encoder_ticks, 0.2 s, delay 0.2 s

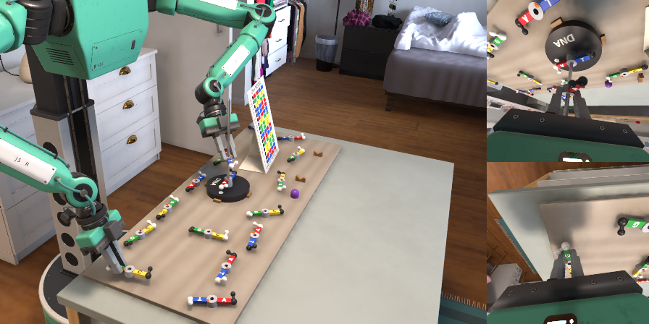R joints 65 78 -113 109 40 -33 55, 455 -459 43, 38 5 -93, -12 99 0, 11. L joints 77 27 -116 115 21 -53 82, 515 -4 136, 51 -38 -77, 60 80 0, 23. Torso joints 778. Base. Camera 1040 -1094 770, -35 81 -48, 91 41 3
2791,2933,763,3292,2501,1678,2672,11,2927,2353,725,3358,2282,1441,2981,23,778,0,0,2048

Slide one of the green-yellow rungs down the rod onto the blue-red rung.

2856,2969,765,3358,2598,1636,2525,0,2859,2339,710,3290,2209,1474,2999,0,778,0,0,2048
